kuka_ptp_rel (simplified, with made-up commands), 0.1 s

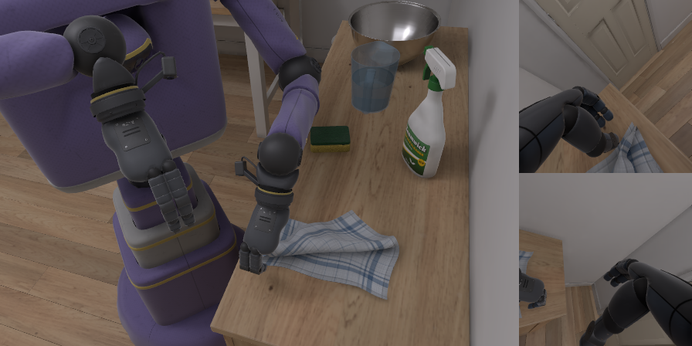R joints 101 14 -93 101 -120 86 -91, 504 -1 1093, 0 0 -100, 100 0 0, 83, tips 17 -11 104, 26 92 107, 7 92 107. L joints 35 24 -41 93 42 -69 -10, 495 118 848, -4 6 -100, -65 75 7, 21, tips 17 -22 106, 26 -58 106, 7 -58 106. Torso joints 389. Camera 913 -23 1492, -67 25 -70, 44 89 -9

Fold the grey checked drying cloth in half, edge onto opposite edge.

L: PTP_REL {A1 -0.93, A2 2.47, A3 1.54, A4 2.59, A5 1.07, A6 -0.37, A7 0.42}
L: GRIP(21.7)
